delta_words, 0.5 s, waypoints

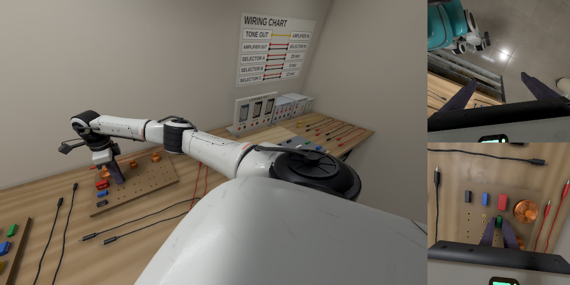R -389 459 398, 0 100 0, -49 0 87, 21. L -324 210 -299, 0 100 0, -44 0 -90, 128. Base. Head -64 35. Camera 1353, 0 57 82, 100 0 0

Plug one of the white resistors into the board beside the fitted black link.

R right 1 up 11 tipaway 0 close 1 L right 0 B500500500 E500500
